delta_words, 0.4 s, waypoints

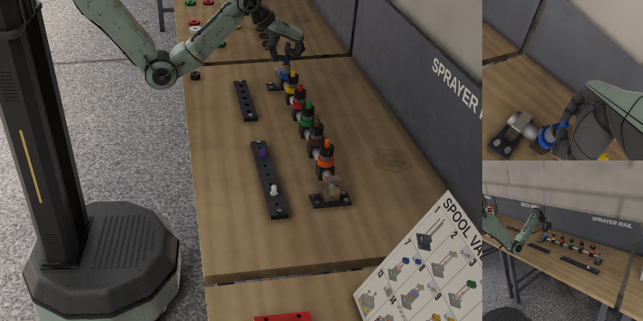R 146 758 1628, 6 100 1, 99 -6 16, 1, tips 23 41 128, 25 68 130, 8 54 76, -13 52 68. Base. Camera 1685, 0 58 82, 100 1 0

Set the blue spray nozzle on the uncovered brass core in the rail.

R right 1 down 6 tipaway 0 close 1t501504498i501495498m500500500r500500500 B500500500
